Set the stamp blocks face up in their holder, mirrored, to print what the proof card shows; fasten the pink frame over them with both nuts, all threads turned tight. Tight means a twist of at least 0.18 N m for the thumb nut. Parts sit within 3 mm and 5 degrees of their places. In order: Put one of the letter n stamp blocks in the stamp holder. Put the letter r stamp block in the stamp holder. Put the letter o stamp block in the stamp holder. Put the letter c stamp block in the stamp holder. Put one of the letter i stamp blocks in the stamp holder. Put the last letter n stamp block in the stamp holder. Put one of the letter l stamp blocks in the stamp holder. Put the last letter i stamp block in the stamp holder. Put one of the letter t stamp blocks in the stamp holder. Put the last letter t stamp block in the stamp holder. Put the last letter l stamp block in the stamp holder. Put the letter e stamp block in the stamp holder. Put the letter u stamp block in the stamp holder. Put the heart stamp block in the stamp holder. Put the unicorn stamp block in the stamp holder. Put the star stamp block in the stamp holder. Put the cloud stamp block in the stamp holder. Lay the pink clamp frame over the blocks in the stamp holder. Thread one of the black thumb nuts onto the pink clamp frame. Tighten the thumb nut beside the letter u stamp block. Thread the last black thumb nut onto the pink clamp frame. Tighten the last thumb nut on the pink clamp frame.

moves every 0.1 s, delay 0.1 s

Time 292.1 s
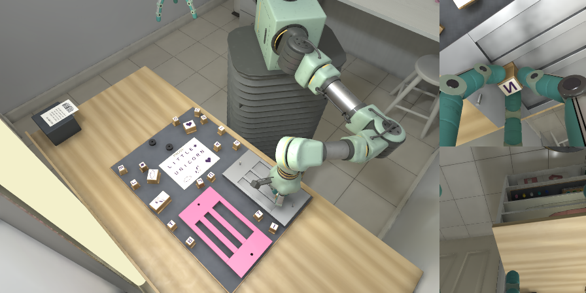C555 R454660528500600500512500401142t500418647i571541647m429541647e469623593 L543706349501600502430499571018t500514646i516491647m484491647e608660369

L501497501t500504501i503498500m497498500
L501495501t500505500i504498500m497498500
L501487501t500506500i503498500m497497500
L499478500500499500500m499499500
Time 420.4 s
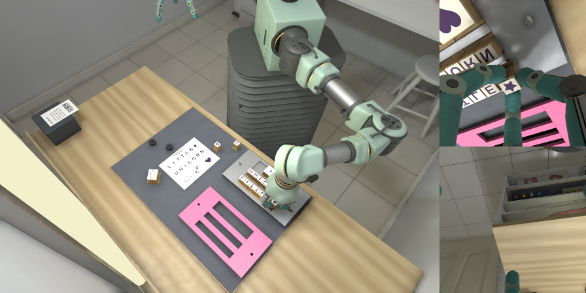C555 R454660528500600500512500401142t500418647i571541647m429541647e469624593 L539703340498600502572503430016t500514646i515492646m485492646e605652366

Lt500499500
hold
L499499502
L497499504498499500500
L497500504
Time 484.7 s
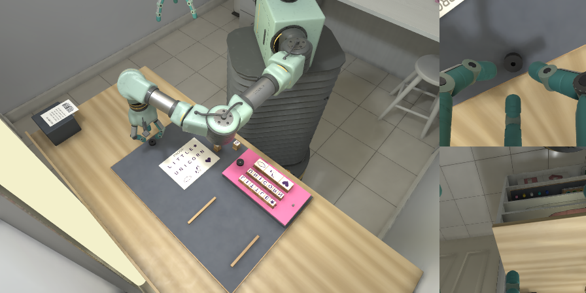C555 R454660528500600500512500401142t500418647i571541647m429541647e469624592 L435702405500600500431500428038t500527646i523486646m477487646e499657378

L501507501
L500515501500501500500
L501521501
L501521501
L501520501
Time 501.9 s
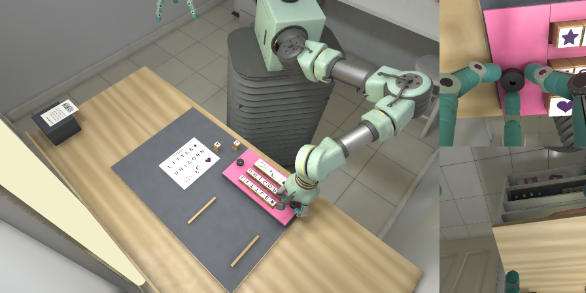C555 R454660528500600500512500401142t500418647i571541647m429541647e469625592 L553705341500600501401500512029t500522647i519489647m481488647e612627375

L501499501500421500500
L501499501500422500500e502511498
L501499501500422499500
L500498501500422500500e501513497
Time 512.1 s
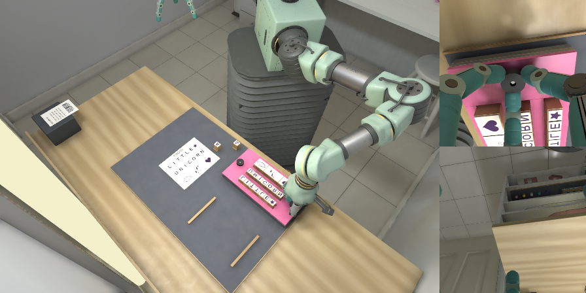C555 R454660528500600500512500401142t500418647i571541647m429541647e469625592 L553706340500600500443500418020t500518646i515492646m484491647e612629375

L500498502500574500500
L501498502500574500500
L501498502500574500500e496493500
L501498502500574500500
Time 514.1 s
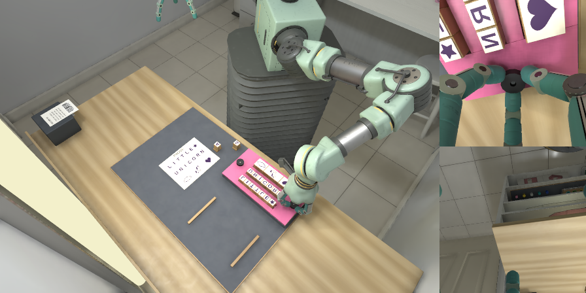C555 R454660528500600500512500401142t500418647i571541647m429541647e469625592 L553706341500600500549500587020t500518646i515491646m484491647e609621376

L501496501500484500500t500502500i501499500m499499500
L501495501500462500500t500503500i502499500m498499500
L501495501500441500500t500503500i502498500m497499500e502503500
L501496501500430500500t500502500e502505499
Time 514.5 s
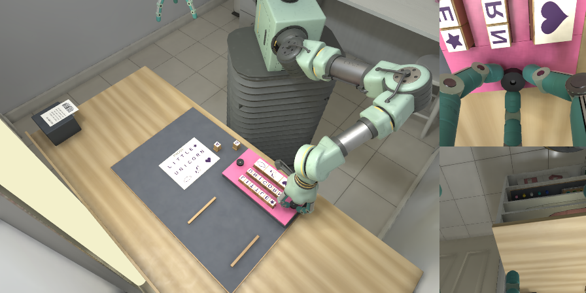C555 R454660528500600500512500401142t500418647i571541647m429541647e469625592 L553705341500600500519500598026t500521647i518490647m482490647e609621376

L501497501500426500500e503507499
L501498501500425500500i501499500
L501499501500425500500m500499499
L501499501500425500500e502507498
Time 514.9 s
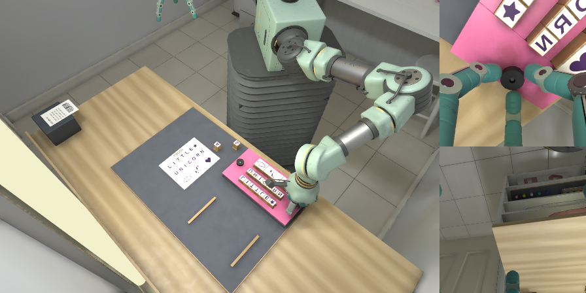C555 R454660528500600500512500401142t500418647i571541647m429541647e469625592 L553705341500600501440500580028t500522647i519489647m480489647e610623376

L501499501500425500500
L501498501500424500500e503510498
L501499501499424500500
L501499501499424500500
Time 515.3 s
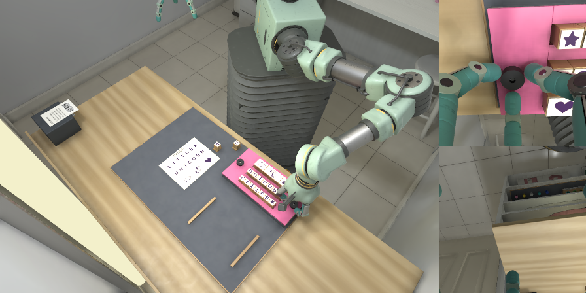C555 R454660528500600500512500401142t500418647i571541647m429541647e469625592 L553705341500600500400500507029t500522647i519489647m480489646e611626375

L501499501500425500500e502510498
L501498501500425500500
L501498501500425500500e503512498
L501498501500425500500
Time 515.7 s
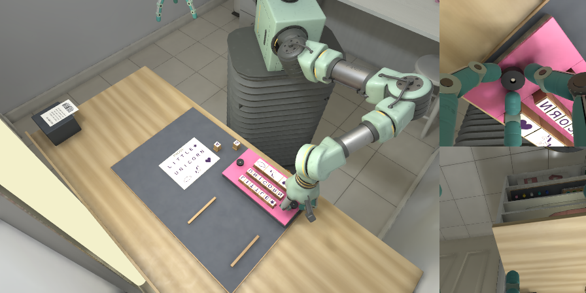C555 R454660528500600500512500401142t500418647i571541647m429541647e469625592 L553705341500600500429500430029t500522647i519489647m480489646e612628375

L501499501500425500500
L500498501500424500500e501512497
L500498501500424500500
L500498501500424500500
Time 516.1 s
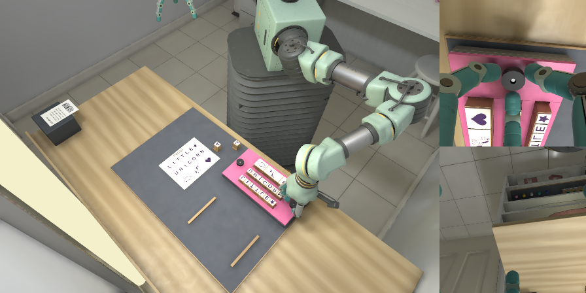C555 R454660528500600500512500401142t500418647i571541647m429541647e469625592 L553705341500600500506500400029t500522647i519489647m480489646e613632375

L501499501500425500500e502513498
L501499501500425500500
L501499501500425500500e501517497
L501499501500425500500
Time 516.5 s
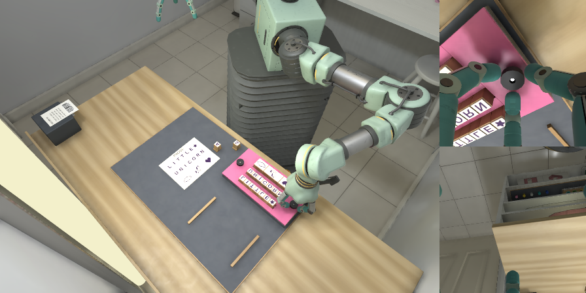C555 R454660528500600500512500401142t500418647i571541647m429541647e469625592 L553705341500600500579500438029t500522647i519489647m480489646e614636375

L501499501500425500500
L501499501500424500500e500517497
L500500501500434500500t500495500i495503500m504502500
L500501501500451500500
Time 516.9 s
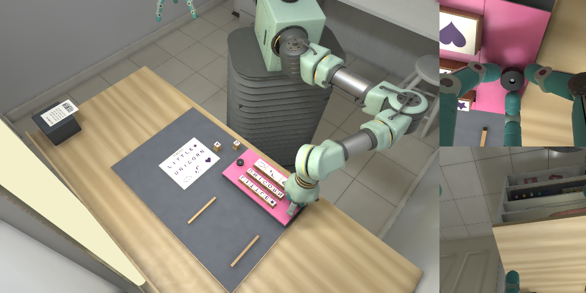C555 R454660528500600500512500401142t500418647i571541647m429541647e469625592 L553705341500600500599500517027t500521647i518489647m481489647e615642374

L501501501500472500500t500495500i495503500m504502500
L501500501500489500500t500501500i499501499m504503500
L501499501500511500500t500498499i496502498m502502499
L501499500500536500500t500494498i491504496m506504497
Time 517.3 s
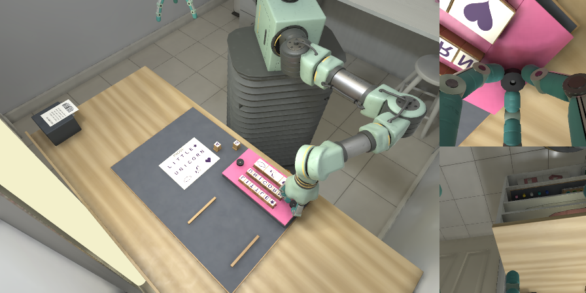C555 R454660528500600500512500401142t500418647i571541647m429541647e469625592 L553706341500600500593500537022t500519647i517491647m484490647e615643374

L501499501500556500500t500492497i490505496m507505496e498490500
L501499501500568500500m508504496
L501499500500572501500i491506496
L501499500500573501500i492505496m508503496e497485501
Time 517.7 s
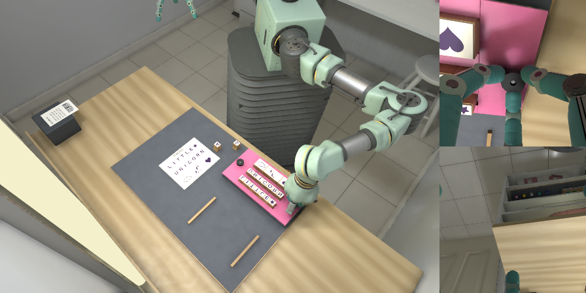C555 R454660528500600500512500401142t500418647i571541647m429541647e469625592 L553706341500600500596500471020t500518647i515491647m484491646e614639374

L501499500500573501500
L500499500499573500500t500493497i491506495m509504496e496488500
L500499501499573500500t500492496i489507494m510505495
L500499501499574500500t500491496i488507494m511506494
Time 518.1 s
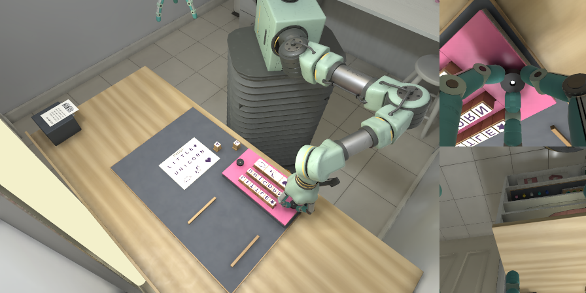C555 R454660528500600500512500401142t500418647i571541647m429541647e469625592 L553706341500600500544500410020t500518646i515491647m484491646e614634375

L500499501500574500500e496489500
L500499501500574500500
L500499501500573500500m511505495
L500499501500573501500e496491500
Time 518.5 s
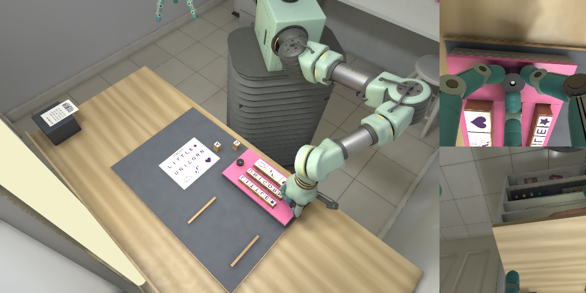C555 R454660528500600500512500401142t500418647i571541647m429541647e469625592 L553706340500600500463500407020t500517646i515491647m484491646e612630375

L501498502500573500500
L501498502500573500500e497494500
L501499502500574500500
L501499502500574500500
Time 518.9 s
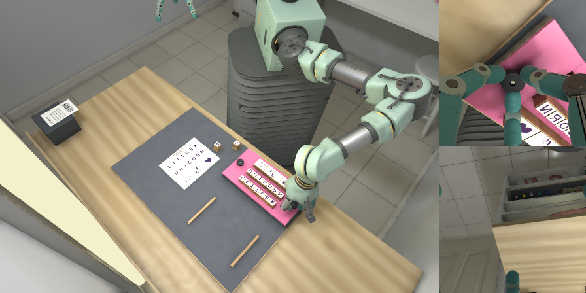C555 R454660528500600500512500401142t500418647i571541647m429541647e469625592 L553706340500600500407500464020t500517646i515491647m484491646e611627375

L501499502500574500500e496493500
L501499502500573500500
L501499502500561500500i490509495m512504495
L502499501500539500500
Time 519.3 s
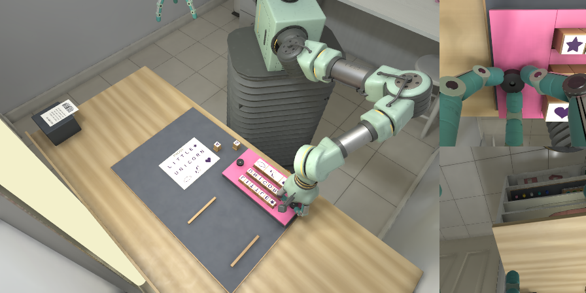C555 R454660528500600500512500401142t500418647i571541647m429541647e469625592 L553706341500600500409500542019t500517646i513488647m483494646e610624375

Lt500495498i496512496m510497497
Lt500494497i495514495m512496496
Lt500493497i495515494m513495496
Lt500491496i494516494m514495495
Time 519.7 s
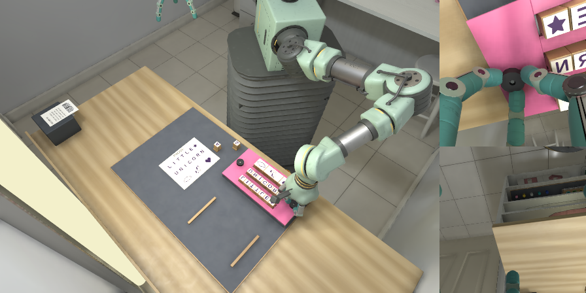C555 R454660528500600500512500401142t500418647i571541647m429541647e469625592 L553706341500600500417500556019t500518646i513488647m483495646e610624375

L501498501500501500500t500489495i491518492m517497494
L500498501500502500500t500482491i483522486m525501488
L500498500500506500500t500479489i479524482m529504484
L500498500500526500500m529503484e498500499
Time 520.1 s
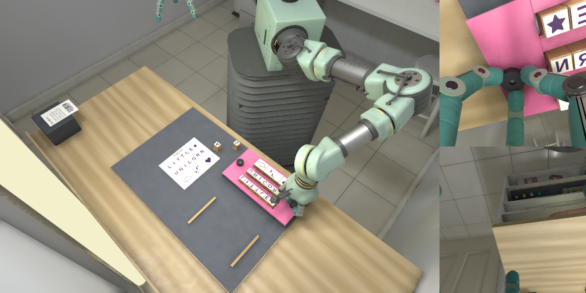C555 R454660528500600500512500401142t500418647i571541647m429541647e469625592 L553706341500600500418500557018t500517646i514489647m484495645e610624375

L501498500500547500500i479525481
L501498500500558500500m529502484
L500498500500554500500i479526481m529501484
L500498500500537500500
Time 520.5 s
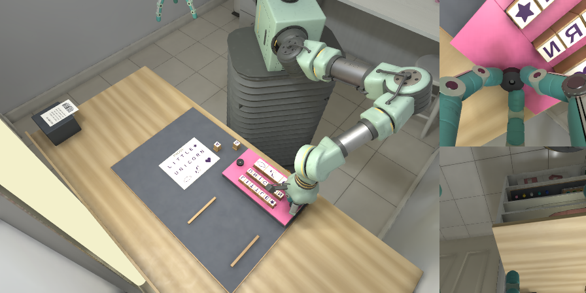C555 R454660528500600500512500401142t500418647i571541647m429541647e469625592 L553706341500600500457500591018t500517646i513488646m484496645e609622376

Li481528481m530499484
L500498500500509501500t499480489i482530481m530497485
hold
Lt499480489i483532481m531495485
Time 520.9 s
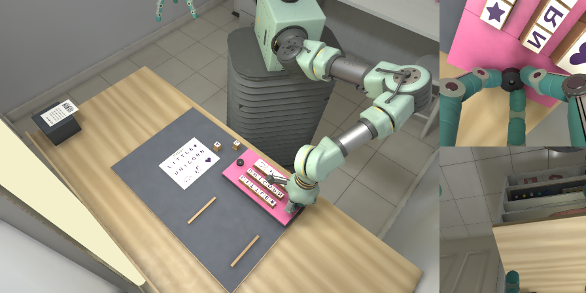C555 R454660528500600500512500401142t500418647i571541647m429541647e469625592 L553706341500600500473500596018t500517646i512487646m484497645e609622376

Lt499479488m531494485
hold
Lt499479488i483532480
Lt499480488
Lt499480488
Lt499480489
Lt499480489
Lt499479489
Lt499479489
L500498500500500500500t499484492i484525485m524498489
L500498500500495500500t500494498i494507497m507500498e500504498
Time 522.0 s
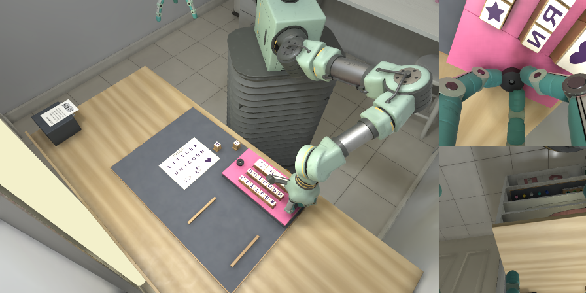C555 R454660528500600500512500401142t500418647i571541647m429541647e469625592 L553706341500600500473500596018t500517646i513487646m484496645e609622376

L500497500500490500500t500501500i501500500m500499500
L500496500500489500500t500502500i502499500m499498500
L500493501500491500500t500499500i500501500m502499500
L500485501t500500499i501501499m501499499
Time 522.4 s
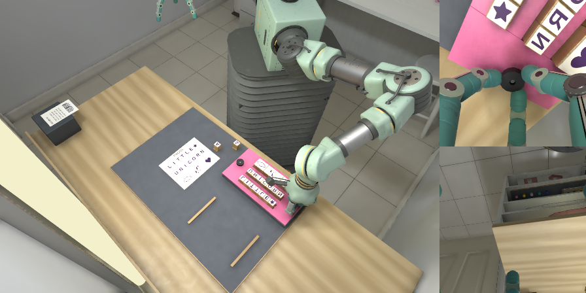C555 R454660528500600500512500401142t500418647i571541647m429541647e469625592 L553706340500600501464499593023t500520647i514486647m481497646e609623376

L501475501t500503499i503499500m499497499
L501465501499498500500t500513500i513495500m490490500
L501457502500496500500t500521500i520492500m483486501
L501451501500490500500t500525500i524490500m479484501e500480510
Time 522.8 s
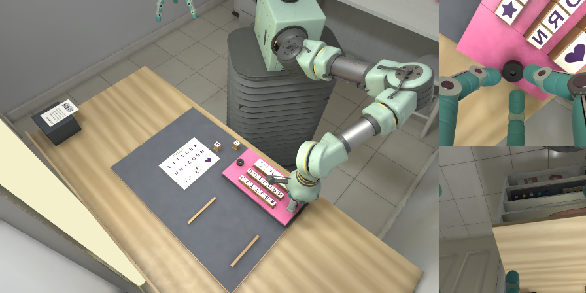C555 R454660528500600500512500401142t500418647i571541647m429541647e469625592 L553698340500600500461500592036t500527646i520484647m477491645e610618378

L501447501500484500500t500517500i518493500m484488501e499479511
L501445501500477500500
L501446501500472500500
L501453502500473500500
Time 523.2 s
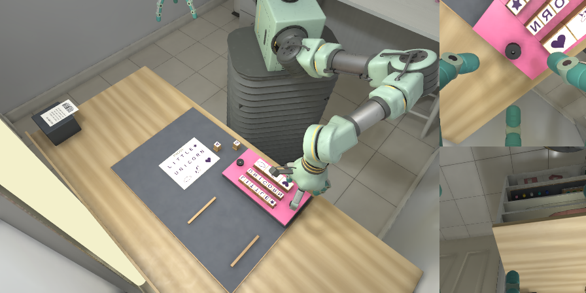C555 R454660528500600500512500401142t500418647i571541647m429541647e469625592 L553681340500600500444500583078t500547646i540476647m459477647e609611382

L501463501500478500500
L501477501500487500500
hold
L501496501
